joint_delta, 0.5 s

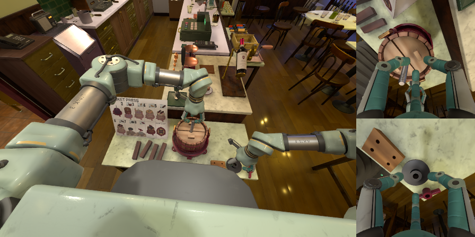R joints 75 55 -124 122 -144 68 -47, 328 -284 714, 0 0 -100, 31 -95 0, 59, tips 0 -37 146, 33 19 146, -32 19 146. L joints 86 8 -100 89 -124 95 54, 479 -30 859, 2 1 -100, 100 -1 2, 31, tips 0 28 147, 19 -11 146, -18 -10 146. Torso joints 363. Base. Head 5 54. Camera 99 5 1388, 58 6 -81, 9 -100 0

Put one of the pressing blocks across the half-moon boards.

R500499500500500501500501t500500500i499500500m500500500 L579602486647552500287502t500498500i503499500m497498501 B500500500
